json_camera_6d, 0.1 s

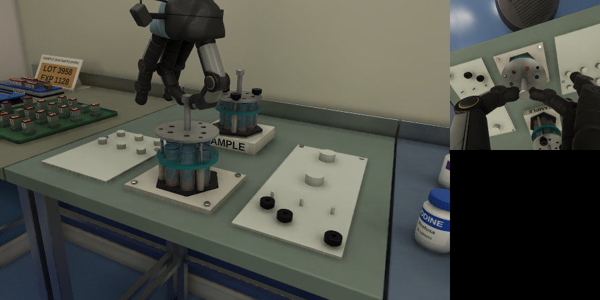R -62 -77 573, -7 92 38, -71 -31 63, 14, tips 0 -21 157, 30 95 176, 0 16 160, -30 94 177. Camera 295, 4 -93 -37
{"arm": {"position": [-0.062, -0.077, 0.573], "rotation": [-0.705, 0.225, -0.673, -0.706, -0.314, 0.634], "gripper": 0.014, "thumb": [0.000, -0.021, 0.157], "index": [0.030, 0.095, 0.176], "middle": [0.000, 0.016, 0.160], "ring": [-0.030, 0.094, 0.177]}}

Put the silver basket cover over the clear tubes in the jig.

{"arm": {"position": [-0.062, -0.074, 0.575], "rotation": [-0.704, 0.225, -0.674, -0.707, -0.314, 0.634], "gripper": 0.001, "thumb": [0.000, -0.014, 0.154], "index": [0.030, 0.095, 0.176], "middle": [0.000, 0.005, 0.153], "ring": [-0.030, 0.094, 0.177]}}
